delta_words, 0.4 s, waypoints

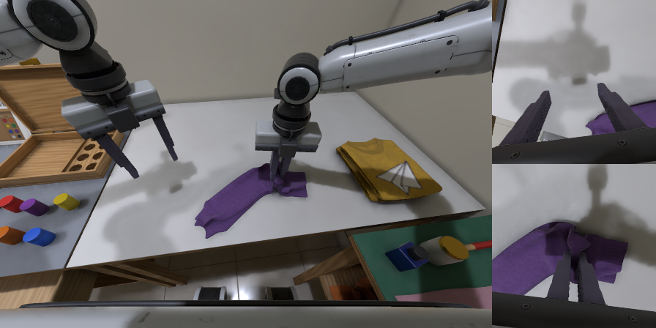R 85 375 273, 0 100 0, 100 0 -5, 11. L -214 296 253, 0 100 0, 81 0 58, 79. Base. Head 0 50. Camera 1168, 0 77 64, 100 0 0

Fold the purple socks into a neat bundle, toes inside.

R left 27 up 54 near 2 tipnear 1 tipleft 5 close 6 B500500500
